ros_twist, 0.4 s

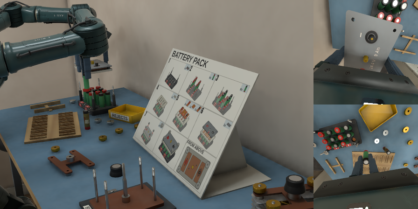R 428 18 161, -1 0 -100, -1 -100 0, 17. L 542 272 129, 0 0 -100, -100 2 0, 106. Base. Camera -33 -1374 485, 44 85 -29, 88 -48 -5

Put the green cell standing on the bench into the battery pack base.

right_twist: {linear: {x: 0.090, y: 0.108, z: -0.031}, angular: {x: 0.00, y: 0.00, z: 0.00}}
right_gripper: {position: 0.000}
left_twist: {linear: {x: 0.000, y: 0.000, z: 0.000}, angular: {x: 0.00, y: 0.00, z: 0.00}}
left_gripper: {position: 0.096}
cmd_vel: {linear: {x: 0.000, y: 0.000}, angular: {z: 0.000}}
